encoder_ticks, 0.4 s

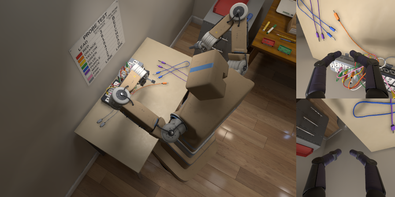R joints 143 34 -146 145 -65 -24 123, 384 -373 157, 53 -27 -80, 45 89 0, 21, tips 0 -19 146, 0 18 146. L joints 113 19 -109 102 -51 8 106, 437 56 137, 19 -37 -91, -30 86 -41, 21, tips 0 19 146, 0 -19 147. Torso joints 451. Base. Camera -131 543 1389, 32 -28 -90, -69 -73 -2
3676,2437,387,3694,1304,1780,3443,21,0,-19,146,0,18,146,3333,2267,808,3205,1467,2138,3258,21,0,19,146,0,-19,147,451,0,0,2048

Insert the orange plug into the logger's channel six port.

3673,2436,386,3694,1304,1777,3444,20,0,-20,146,0,19,146,3165,2213,878,2996,1492,2342,3498,20,0,19,147,0,-19,147,452,0,0,2048
